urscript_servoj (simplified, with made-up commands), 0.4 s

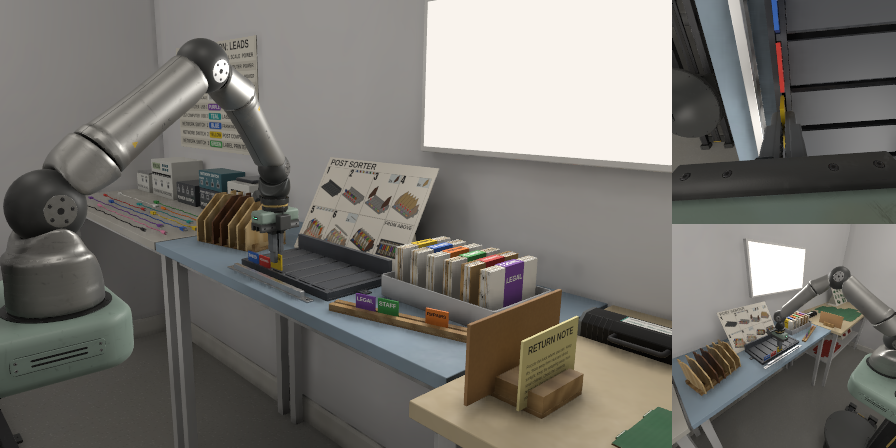R joints -9 49 18 88 -18 46 -58, 585 213 856, 0 0 -100, 100 4 0, 3. Torso joints 527. Base. Camera -142 -975 1238, 60 77 -21, 79 -61 0
servoj([-0.1639, 0.8481, 0.3099, 1.5344, -0.3180, 0.8070, -1.0101])
rq_move(249)
set_torso([0.527])
set_base([0.000, 0.000, 0.0000])

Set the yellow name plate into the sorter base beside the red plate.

servoj([-0.1670, 0.8641, 0.3038, 1.5297, -0.3199, 0.7950, -1.0019])
rq_move(255)
